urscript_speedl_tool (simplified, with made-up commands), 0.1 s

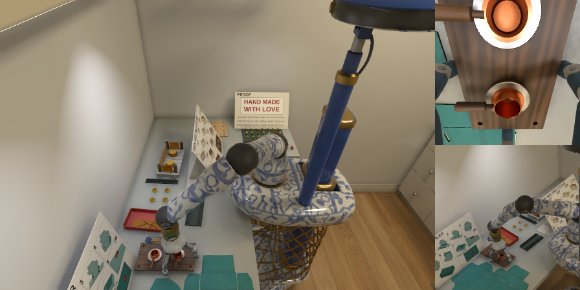R -141 971 524, 7 100 0, 50 -4 86, 129, tips 0 -72 147, 63 36 147, -63 37 146. Base. Camera 993, 1 62 78, 100 -1 0

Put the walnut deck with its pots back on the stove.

speedl(in_tool([0.000, 0.000, 0.000, 0.00, 0.00, 0.00]), a=5)
rq_move(51)
set_thumb([0.000, -0.071, 0.017])
set_index([-0.002, 0.002, 0.015])
set_middle([0.080, -0.036, 0.014])
set_base([0.000, 0.000, 0.00])
